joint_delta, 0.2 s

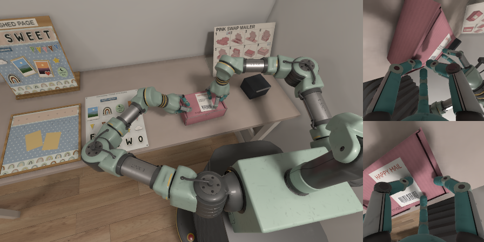R joints 102 7 -102 84 -110 100 5, 506 17 84, 2 -4 -100, -77 -63 1, 50, tips 0 -33 147, 28 16 146, -29 17 147. L joints 72 63 -75 109 -78 61 -6, 475 173 94, 12 -78 -62, 90 -17 40, 12, tips 0 15 146, 11 -6 146, -12 -7 147. Torso joints 263. Base. Camera -29 343 822, 51 -15 -85, -18 -98 7

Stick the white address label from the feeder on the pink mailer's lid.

R498498495492502504494501t500500500i500500500m500500500 L503497501499501504503519t500500500i526489506m500500500 B500500500
